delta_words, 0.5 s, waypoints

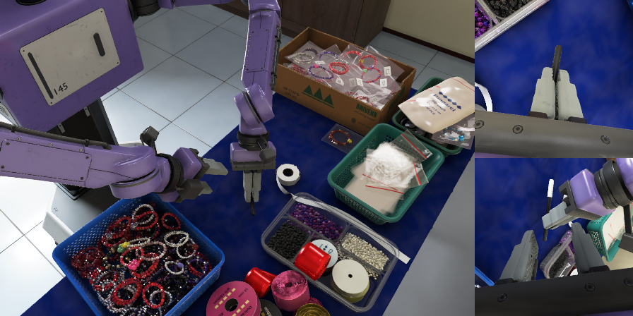R -65 613 462, 53 71 46, 63 -69 35, 44. L 17 721 494, -3 88 -47, -99 -9 -10, 7. Camera 1316, -2 77 64, 100 2 0

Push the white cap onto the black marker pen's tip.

R left 24 up 6 near 17 tipnear 11 cw 3 tipleft 8 L left 4 down 26 away 5 tipright 5 close 7
